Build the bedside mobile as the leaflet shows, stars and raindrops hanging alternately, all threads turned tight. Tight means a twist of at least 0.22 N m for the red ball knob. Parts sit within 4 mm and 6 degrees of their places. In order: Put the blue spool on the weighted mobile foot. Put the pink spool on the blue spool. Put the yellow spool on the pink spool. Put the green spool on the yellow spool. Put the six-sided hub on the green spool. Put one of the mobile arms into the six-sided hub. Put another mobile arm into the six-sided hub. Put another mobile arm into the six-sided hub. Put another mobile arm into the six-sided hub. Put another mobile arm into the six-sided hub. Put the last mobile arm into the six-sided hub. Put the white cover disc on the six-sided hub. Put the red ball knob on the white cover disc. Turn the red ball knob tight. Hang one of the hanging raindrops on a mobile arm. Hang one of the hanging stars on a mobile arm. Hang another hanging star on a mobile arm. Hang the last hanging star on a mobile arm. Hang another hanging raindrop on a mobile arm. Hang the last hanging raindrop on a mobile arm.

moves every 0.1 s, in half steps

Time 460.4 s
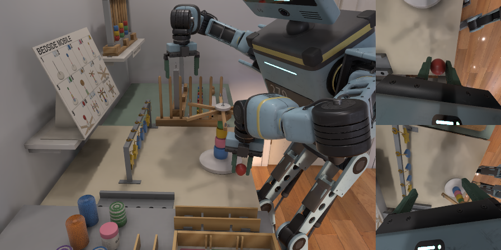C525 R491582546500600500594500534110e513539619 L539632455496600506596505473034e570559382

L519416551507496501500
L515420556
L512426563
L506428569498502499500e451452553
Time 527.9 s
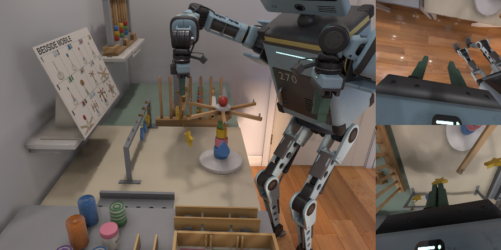C525 R491599539500600500514500401003e507531613 L588582445500600500514500599050e657552420

hold
hold
hold
hold
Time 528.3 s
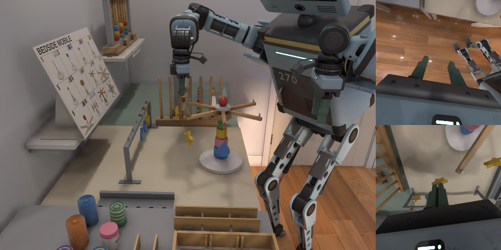C525 R491599539500600500514500401003e507531613 L588582445500600500514500599050e657552419

hold
hold
Re497508503
Re492524506
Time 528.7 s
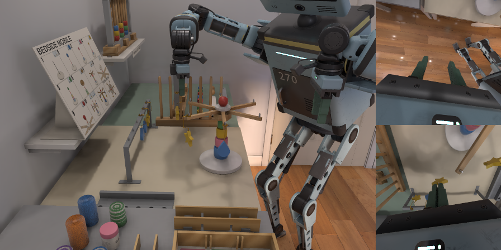C525 R491599539500600500514500401003e507531613 L588583445500600500514500599050e657552419

Re489534506
Re489538504
Re490536502
R510498504503502500500
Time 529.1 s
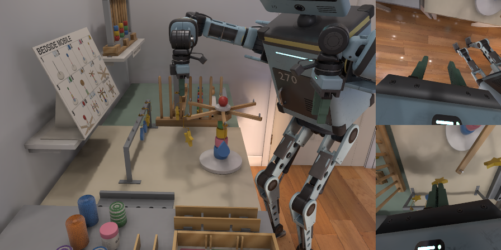C525 R491599539500600501514501401003e505539614 L588583445500600500514500599050e657552419

R532494509508508499500e500500500
R558488516515514497500
R582484521521518497500e507470485
R598480524524522494500e509466481
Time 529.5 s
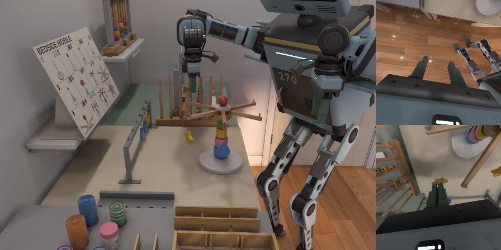C525 R505597543502599513503513401003e505536613 L588583445500600500514500599050e657552419

R604480527526524491500e508470478
R607480524525524490500e509470471
R608484516525524490500
R608488504520524489500
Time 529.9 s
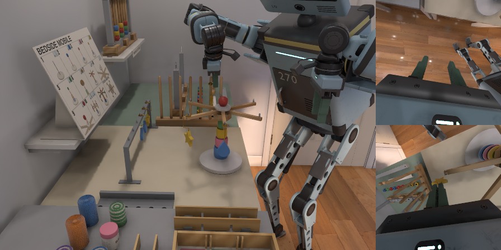C525 R525593547510596528488529405003e507530607 L588582445500600500514500599050e657552419

R605496488513524488500
R603498470508522488500
R600500455504522490500
R595502445499522492500
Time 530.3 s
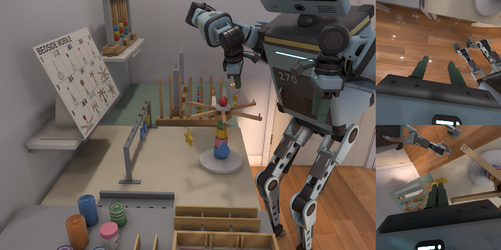C525 R551592540524592532473537411003e509528595 L588583445500600500514500599050e657552419

R590502435495522493500
R584502427491522495500
R575506422489520498500e526490433
R559510414487518502500e535486429
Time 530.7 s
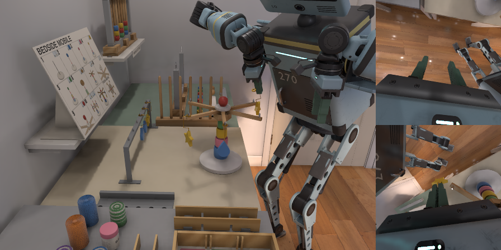C525 R568593525529593522461533414003e514526580 L588583445500600500514500599050e657552419

R540510402486514509500e540488426
R522512395484512515500e544490427
R508514390483510520500
R494516391482508524500
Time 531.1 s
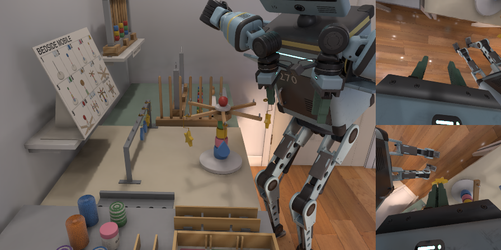C525 R572596502519598510450518415003e524524564 L588583445500600500514500599050e657553419

R481516394484506528500
R472514407486506528500
R470512434489504522500
R473508461493500515500
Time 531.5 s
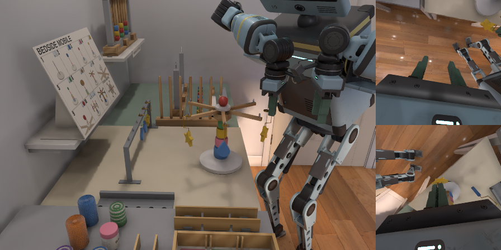C525 R567599485502600501446502416003e534524552 L588583444500600500514500599050e657553419

R485502484496500507500
R495500496
hold
hold
R492500501
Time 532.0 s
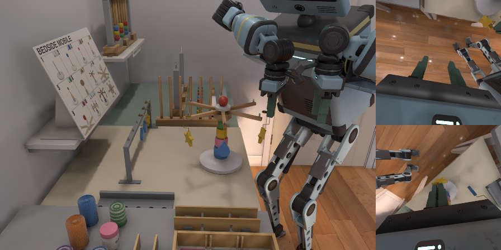C525 R566599484500600500446500416003e535524551 L588583445500600500514500599050e657553419

R483500501
R482502503
R485506503
R492512501
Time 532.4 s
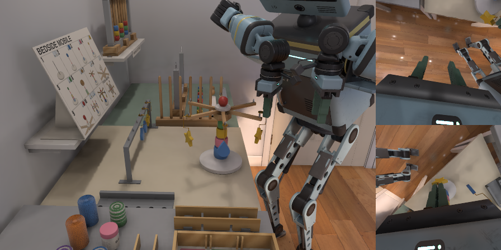C525 R563600484500600500446500416003e534524553 L588583445500600500514500599050e657553419

R497516500
R500518500
R500518500
R500512500
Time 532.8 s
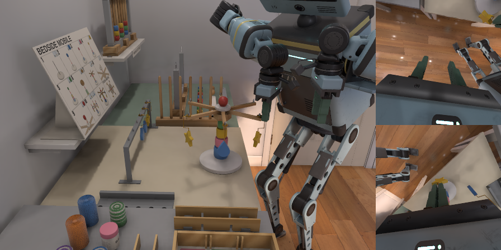C525 R562604484500600500446500416003e533526552 L588583445500600500514500599050e657553419

hold
hold
hold
R500500500500502500515
hold
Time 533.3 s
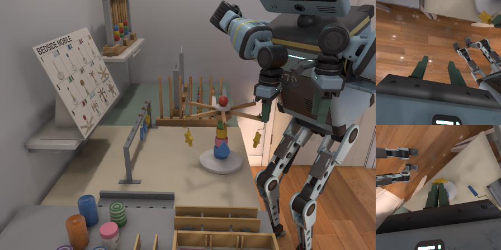C525 R562604484500600500445500416013e533526552 L588583445500600500514500599050e657553419

hold
hold
R500488500
R500466500
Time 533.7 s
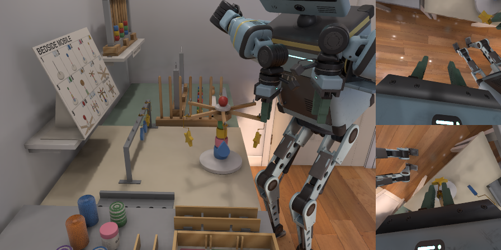C525 R562602484500600500445500416018e533526552 L588583445500600500514500599050e657553419

R492452506500498500500
R479450519499496502500
R459452536497494500505
R437456551497492500500
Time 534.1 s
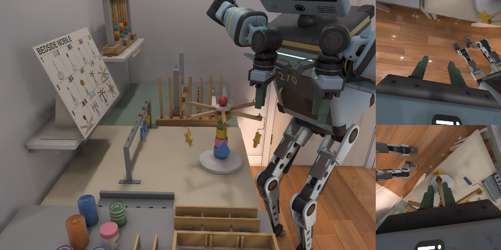C525 R556591490499600499448498415023e530520559 L588583444500600501514500599050e657553419

R424464564499490502500
R420470568497488503500
R420476568497488503500
R421482569499490502500
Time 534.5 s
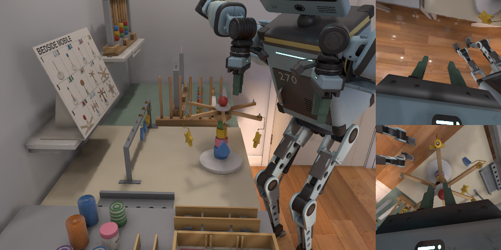C525 R538585504498600496456496410023e520518577 L588583445500600500514500599050e657553419

R421492569500490500500
R420502568500490500500e470510583
R420512568500490500500e474514578
R421520569502490501500
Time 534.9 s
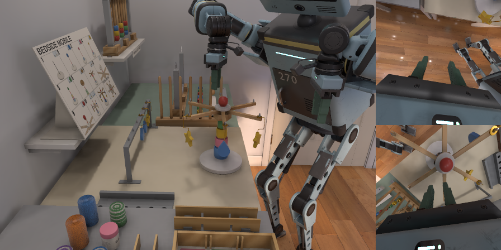C525 R520586520498600495463495407023e513520596 L588582445500600500514500599050e657552419

R421528569502488501500
R420530568503488500500
R421530567503490500500
R423532568503490500500
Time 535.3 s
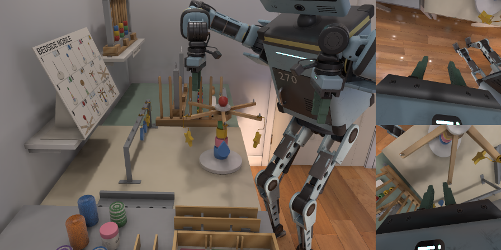C525 R503593535499600497471497404023e508527611 L588583445500600500514500599050e657552419

R423534568501490498500e496526560
R423532568500488500500e498526554
R421530567502488501500
R421534569503490500500
